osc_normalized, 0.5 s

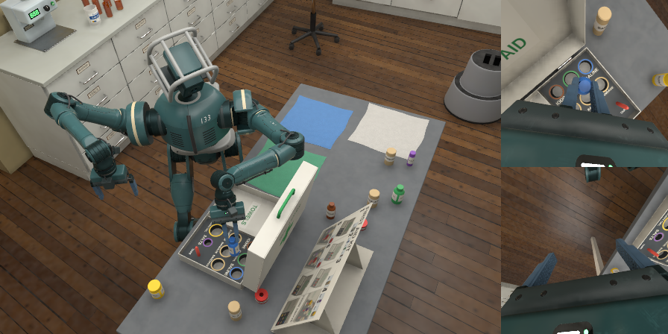R 406 -255 228, 0 0 -100, 0 100 0, 110. L 591 124 147, 50 3 -87, 5 -100 0, 21. Base. Camera 1366 211 1343, -67 0 -74, 8 99 -8

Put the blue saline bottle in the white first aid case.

[0.000, 0.000, 0.000, 0.000, 0.000, 0.000, -1.00, 0.101, -0.046, -0.014, 0.000, 0.000, 0.000, 0.69, 0.000, 0.000, 0.000]
